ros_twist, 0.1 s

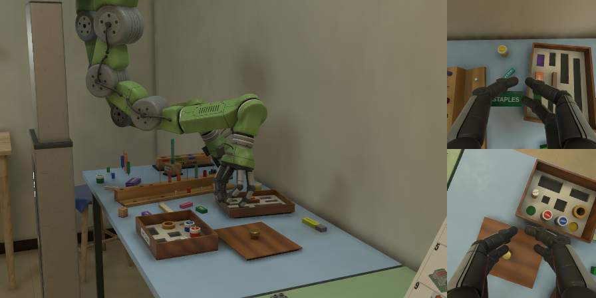R 301 -507 128, -31 -13 -94, -39 92 0, 10, tips 18 -13 147, 18 13 147, -18 29 147, -18 -31 147. L 462 -166 109, 53 6 -84, 1 -100 -6, 10, tips 18 13 147, 18 -13 147, -18 -63 146, -18 8 146. Base. Camera -248 -1771 572, 38 90 -21, 92 -39 1

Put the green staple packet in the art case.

right_twist: {linear: {x: 0.000, y: 0.000, z: 0.000}, angular: {x: 0.00, y: 0.00, z: 0.00}}
right_gripper: {position: 0.010}
right_thumb: {thumb_x: 0.000, thumb_y: 0.000, thumb_z: 0.000}
right_index: {index_x: 0.000, index_y: 0.000, index_z: 0.000}
right_middle: {middle_x: 0.000, middle_y: 0.000, middle_z: 0.000}
right_ring: {ring_x: 0.000, ring_y: 0.000, ring_z: 0.000}
left_twist: {linear: {x: -0.012, y: -0.004, z: -0.009}, angular: {x: 0.00, y: 0.00, z: 0.00}}
left_gripper: {position: 0.010}
left_thumb: {thumb_x: 0.000, thumb_y: 0.000, thumb_z: 0.000}
left_index: {index_x: 0.000, index_y: 0.000, index_z: 0.000}
left_middle: {middle_x: 0.000, middle_y: 0.000, middle_z: 0.000}
left_ring: {ring_x: 0.000, ring_y: 0.000, ring_z: 0.000}
cmd_vel: {linear: {x: 0.000, y: 0.000}, angular: {z: 0.00}}
